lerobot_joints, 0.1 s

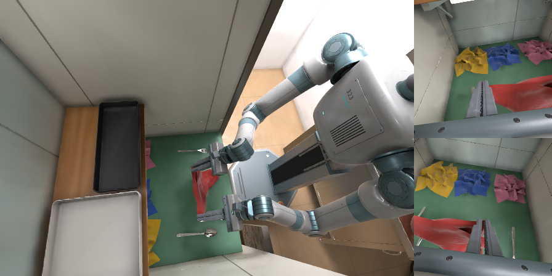R joints 27 0 -47 109 -10 -99 45, 619 26 965, 65 0 -76, 0 -100 0, 7. L joints 3 12 -11 126 -1 -74 16, 614 234 963, 81 0 -59, 0 -100 0, 2. Torso joints 847. Base. Camera 696 257 1850, -16 -38 -91, -98 13 12
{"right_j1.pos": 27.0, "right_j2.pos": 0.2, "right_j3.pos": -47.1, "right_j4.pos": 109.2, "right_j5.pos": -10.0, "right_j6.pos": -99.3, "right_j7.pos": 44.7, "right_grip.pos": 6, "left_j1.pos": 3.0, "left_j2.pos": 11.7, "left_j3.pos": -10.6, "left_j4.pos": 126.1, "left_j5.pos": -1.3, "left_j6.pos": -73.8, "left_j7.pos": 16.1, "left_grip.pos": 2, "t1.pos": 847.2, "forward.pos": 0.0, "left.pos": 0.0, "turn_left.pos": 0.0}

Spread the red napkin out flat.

{"right_j1.pos": 27.4, "right_j2.pos": 1.3, "right_j3.pos": -49.0, "right_j4.pos": 113.2, "right_j5.pos": -13.2, "right_j6.pos": -99.7, "right_j7.pos": 45.3, "right_grip.pos": 4, "left_j1.pos": 3.8, "left_j2.pos": 11.3, "left_j3.pos": -10.8, "left_j4.pos": 129.1, "left_j5.pos": -2.2, "left_j6.pos": -75.2, "left_j7.pos": 16.0, "left_grip.pos": 3, "t1.pos": 847.5, "forward.pos": 0.0, "left.pos": 0.0, "turn_left.pos": 0.0}
